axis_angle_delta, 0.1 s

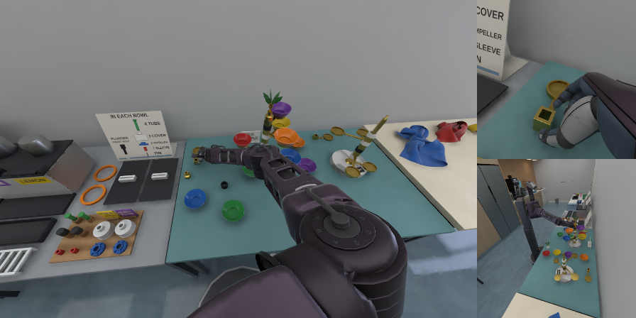R 674 -188 30, 31 43 -85, 87 -49 7, 22, tips 13 15 104, 13 63 105, 5 36 62, -8 34 56, -18 33 50. Base. Head -36 49. Camera 115 -47 660, 53 -38 -76, -58 -81 0

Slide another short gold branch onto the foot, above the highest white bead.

position: 0.3 0.6 -1.1; rotation: -0.54 -0.39 -0.75 0.2; gripper: 2.2; thumb: 0.0 -0.1 0.0; index: 0.0 0.0 0.0; middle: 0.0 0.0 0.0; ring: 0.0 0.0 0.0; little: 0.0 0.0 0.0
base: 0.0 0.0 0.0
head: 0.1 0.0
